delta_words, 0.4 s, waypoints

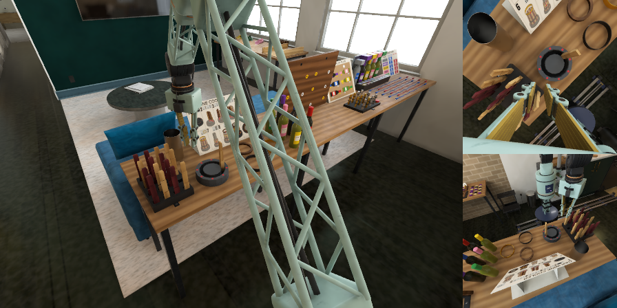R -187 564 864, 1 100 1, 94 0 -34, 26. Base. Camera 810, 0 59 80, 100 0 0

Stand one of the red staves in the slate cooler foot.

R left 70 down 1 near 39 cw 29 tipleft 1 B500500500
